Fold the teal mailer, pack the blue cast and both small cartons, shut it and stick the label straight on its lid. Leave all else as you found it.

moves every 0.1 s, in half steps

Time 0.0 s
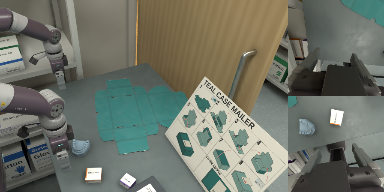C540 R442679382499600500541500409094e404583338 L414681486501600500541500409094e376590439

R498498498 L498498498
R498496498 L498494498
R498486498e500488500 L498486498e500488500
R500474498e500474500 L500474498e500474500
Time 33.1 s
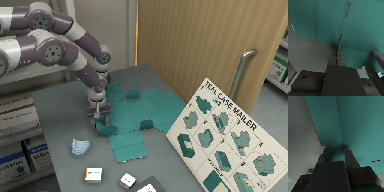C540 R460712449500600500595500530046e432598418 L455701484485599495533500406007e413599471

R502492498500500500490 L498500498
R504488500 L500492500
R506490500500500502492 L506474500502498496500
R510488502 L512442502506498484500
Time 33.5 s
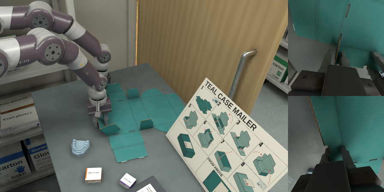C540 R461710449500600500595500531033e432597417 L455699484486599495533500406028e413597470

R512492502500500500490 L516422504508500474500
R512502502 L512440502506500480500
R512512502500500502490 L506476502504506494509
R514512504498500502490 L526492516506530498500
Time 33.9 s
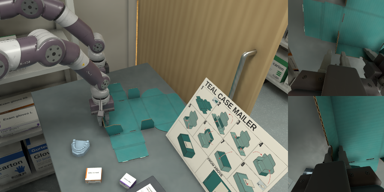C540 R464710450501600501595499531017e434598417 L458687484499600500532501405036e409585469

R510516502498500502491 L550488529512554496510
R504510500500500502492 L556486533514566494500
R496506496500500502494 L548490527514568492509
R496504496500500500495 L538496520516568492500
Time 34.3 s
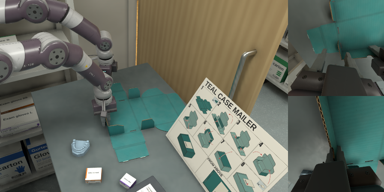C540 R466711451500600500595500531007e434600417 L469685491505600509487509401055e411589469

R494504494 L530500514516568492509
R490504492498490502500 L528504514516568490500
R486504488498482502500 L526506514516570490509
R484504486500478502500 L524504512516568492500
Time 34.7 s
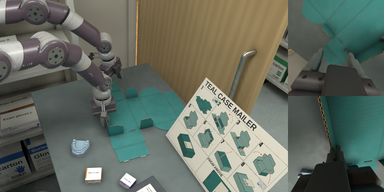C540 R465711450501600500594499535008e434599417 L475686494516598515446521418073e411590469

R482504486498478502500 L526508512514564492505
R488504490498486502500 L530540512512552494500
L532566514508538496500
L520550510504520496500
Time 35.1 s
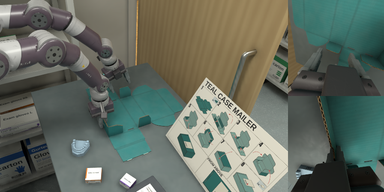C540 R463711449501600501589499546008e433598417 L482694497527595515417530454078e413599471

L508518504
hold
L496498498500500500500
hold
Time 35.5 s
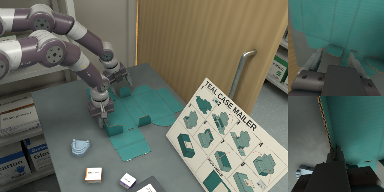C540 R463711449500600501589499546007e433598417 L483697498528595515416532456078e413601472

hold
hold
hold
R496510498 L518532504502500498500
R496514498 L532562510502502496500
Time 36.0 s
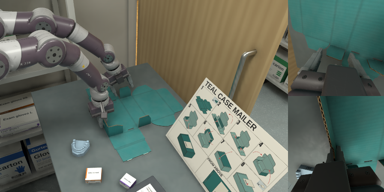C540 R463711449501600501589499546007e434598417 L485701499529595515416532456078e414605472

L516552504500502500500
L492518496498500504500
L482492490496500506500
L480480490496500506500
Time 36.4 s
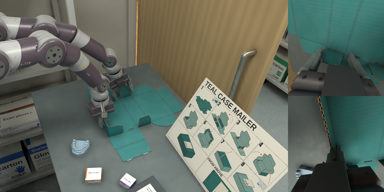C540 R463711449501600501589499546007e434599417 L484704498526596513415529456078e415612472

L480474490496500508500
L476472488496500510500
L472472486494500512500
L468474486494500514500
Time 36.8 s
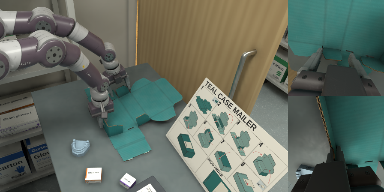C540 R463711448500600500588500547008e434599417 L480698495519598510413522456080e414604472

L466478484494500514500
L466482482492500516500
L464488480492500516500
L464492482492500516500
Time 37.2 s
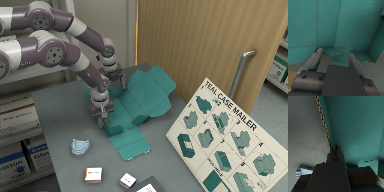C540 R463711448500600500588500547008e434599417 L473694492510599505412511455080e413599471

L464498482492500518500
L464504482492500516500
L464512482494500512500
L466518484494500510491
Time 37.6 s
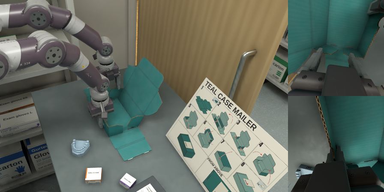C540 R463711448500600500588500547007e434599417 L467693489504600502411504455079e413596471

L472524488
L480528492496500506485
L490526498498500506500
L500522502
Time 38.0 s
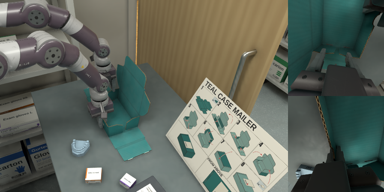C540 R463712448501600501588499547007e434599417 L464694487503600501411503455061e412595471

hold
hold
L500522502
hold
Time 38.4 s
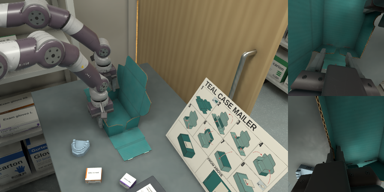C540 R463712448501600501588499547007e434599417 L465694488502600502411503455061e412595471

hold
L492520496496496506500
L488518492496494506494
L490518492498496504500
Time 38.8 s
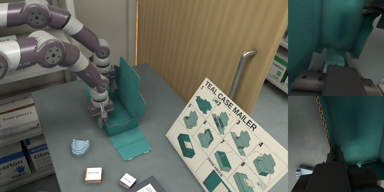C540 R463712448500600501588499547007e434599417 L464695487502600501412502452055e412595470

L494516496
L494516496498498504497
L496514498
L498514500498500502500
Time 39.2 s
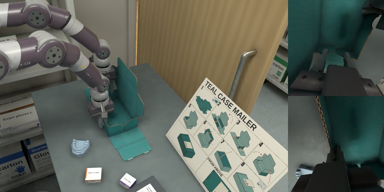C540 R463712448500600500588500547008e434599417 L464695486501600501413501451051e412595470

hold
hold
R498506498500502500517
R498490498498502500500
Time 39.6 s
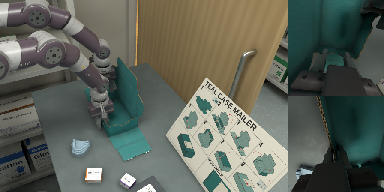C540 R462712448500600500588500547025e434599417 L464695486501600500413501452051e412595470

R500438500496502498500
R502394500492506494500
R512404496496526492500
R524438494506548492505
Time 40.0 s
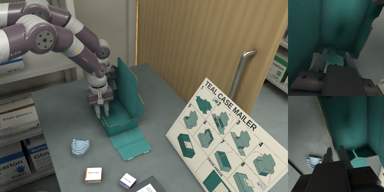C540 R464695448504600497592498539025e430586415 L464695486501600500413501452051e412595470

R534468492512562490500
R536488490514566490500
R538496490516570490500
R540494490518570490505
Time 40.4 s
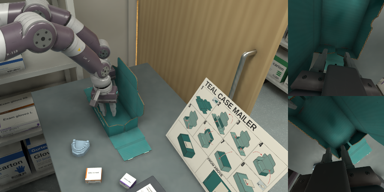C540 R473691446512599505598489483035e431583411 L464695486501600500413501452051e412595470

R538496490520568490500
R538496490522568490504
R538498488524568492500
R538502488524566494508
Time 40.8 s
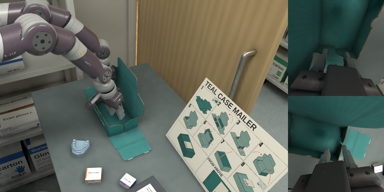C540 R481691443523597512576490435047e433582407 L464695486501600500413501452051e412594470

R540512488526566496500
R536518488524560496500
R522514492516538498500
hold
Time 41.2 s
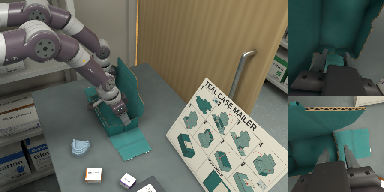C540 R487694442530594517549500413046e435586404 L464695486501600501413501452051e412594470

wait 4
R500500502
hold
R500500500
hold
R500500500
